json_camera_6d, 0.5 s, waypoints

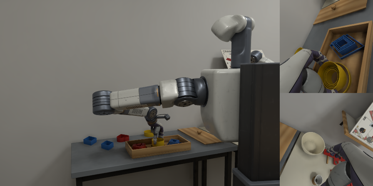R 657 -26 1367, 3 99 11, -6 -11 99, 96, tips 15 -12 123, 21 106 124, 4 106 125, -13 107 122, -28 104 102. L 108 282 1263, -1 99 13, -45 11 -88, 68, tips 15 -5 124, 23 -88 125, 6 -88 125, -10 -42 56, -22 -41 51. Base. Camera 1281, -3 -99 -11
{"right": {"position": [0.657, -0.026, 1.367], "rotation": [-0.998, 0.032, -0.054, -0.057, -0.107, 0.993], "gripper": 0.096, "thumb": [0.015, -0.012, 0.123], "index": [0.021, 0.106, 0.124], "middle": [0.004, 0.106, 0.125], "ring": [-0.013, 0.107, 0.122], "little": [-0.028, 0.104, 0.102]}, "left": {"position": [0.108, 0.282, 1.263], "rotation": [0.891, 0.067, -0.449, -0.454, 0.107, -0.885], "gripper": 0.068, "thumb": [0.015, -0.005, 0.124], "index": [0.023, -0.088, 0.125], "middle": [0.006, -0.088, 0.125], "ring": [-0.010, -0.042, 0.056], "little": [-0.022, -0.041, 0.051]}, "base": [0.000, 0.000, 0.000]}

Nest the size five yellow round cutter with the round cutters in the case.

{"right": {"position": [0.657, -0.026, 1.367], "rotation": [-0.998, 0.032, -0.054, -0.057, -0.107, 0.993], "gripper": 0.096, "thumb": [0.015, -0.012, 0.123], "index": [0.021, 0.106, 0.124], "middle": [0.004, 0.106, 0.125], "ring": [-0.013, 0.107, 0.122], "little": [-0.028, 0.104, 0.102]}, "left": {"position": [0.108, 0.302, 1.265], "rotation": [0.891, 0.068, -0.449, -0.454, 0.107, -0.885], "gripper": 0.053, "thumb": [0.015, -0.014, 0.124], "index": [0.023, -0.084, 0.125], "middle": [0.006, -0.084, 0.124], "ring": [-0.010, -0.043, 0.056], "little": [-0.021, -0.041, 0.052]}, "base": [0.000, 0.000, 0.000]}
